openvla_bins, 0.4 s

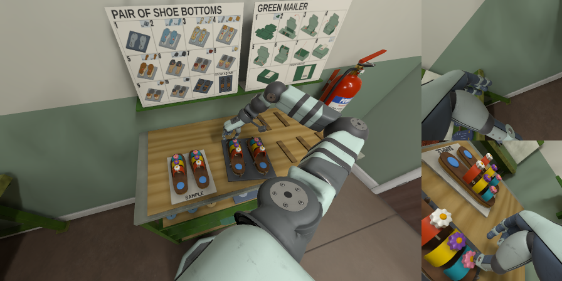R 88 -10 648, -1 65 76, -100 6 -6, 18, tips 13 18 104, 13 61 105, 5 37 63, -8 34 56. L -530 239 253, 0 65 76, 66 57 -49, 81, tips 13 10 103, 18 -89 104, 3 -89 105, -11 -90 102. Base. Head -41 49. Camera 1454, 0 -65 -76

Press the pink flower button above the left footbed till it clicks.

130 135 134 128 128 128 57 128 128 128 128 128 128 128 128 128 128 128 128 128 129 128 128 128 128 255 128 128 128 128 128 128 128 128 128 128 128 128 128 128 128 128 128
